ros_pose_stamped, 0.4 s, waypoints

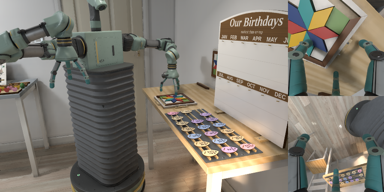R 275 -353 258, 0 0 -100, 0 100 0, 142, tips 0 -82 147, 71 41 147, -71 41 147. L 327 359 51, -1 0 -100, -90 -44 1, 131, tips 0 73 147, 64 -37 148, -64 -37 147. Base. Camera 1110 -810 468, -63 71 -31, 75 66 -4
right_pose: {position: {x: 0.2754, y: -0.3531, z: 0.2581}, orientation: {x: 0.000, y: -1.000, z: 0.000, w: 0.001}}
right_gripper: {position: 0.1421}
right_thumb: {thumb_x: 0.0000, thumb_y: -0.0818, thumb_z: 0.1467}
right_index: {index_x: 0.0707, index_y: 0.0408, index_z: 0.1467}
right_middle: {middle_x: -0.0707, middle_y: 0.0408, middle_z: 0.1467}
left_pose: {position: {x: 0.3266, y: 0.3593, z: 0.0505}, orientation: {x: 0.848, y: -0.529, z: -0.003, w: 0.004}}
left_gripper: {position: 0.1310}
left_thumb: {thumb_x: 0.0000, thumb_y: 0.0727, thumb_z: 0.1472}
left_index: {index_x: 0.0643, index_y: -0.0373, index_z: 0.1475}
left_middle: {middle_x: -0.0636, middle_y: -0.0368, middle_z: 0.1471}
base: {forward: 0.0000, left: 0.0000, turn_left: 0.000}

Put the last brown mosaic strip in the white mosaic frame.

right_pose: {position: {x: 0.2756, y: -0.3532, z: 0.2580}, orientation: {x: 0.000, y: -1.000, z: 0.000, w: 0.001}}
left_pose: {position: {x: 0.3228, y: 0.4066, z: 0.0589}, orientation: {x: 0.902, y: -0.432, z: 0.012, w: 0.010}}
left_gripper: {position: 0.1041}
left_thumb: {thumb_x: 0.0000, thumb_y: 0.0626, thumb_z: 0.1469}
left_index: {index_x: 0.0507, index_y: -0.0295, index_z: 0.1471}
left_middle: {middle_x: -0.0486, middle_y: -0.0280, middle_z: 0.1467}
base: {forward: 0.0002, left: -0.0001, turn_left: 0.001}
